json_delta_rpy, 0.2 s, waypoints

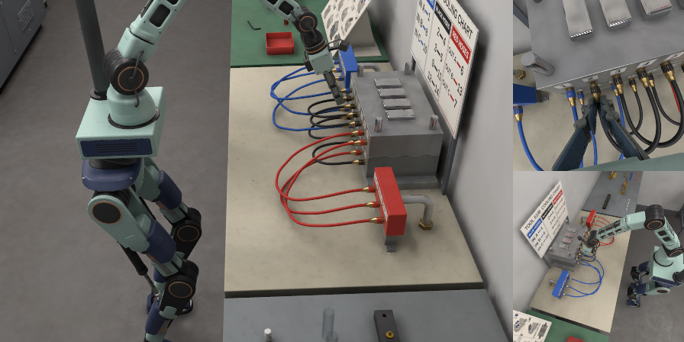R 645 120 131, 40 -2 -92, 0 -100 2, 9. Base. Camera 384 -1483 1095, 0 79 -61, 100 -2 -3

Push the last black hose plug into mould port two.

{"arm": {"position": {"x": 19.9, "y": -2.0, "z": 2.9}, "rotation": {"roll": 0.0, "pitch": -1.8, "yaw": 0.0}, "grip": 0.00}, "base": {"forward": 0.1, "left": 0.0, "turn_left": 0.0}}
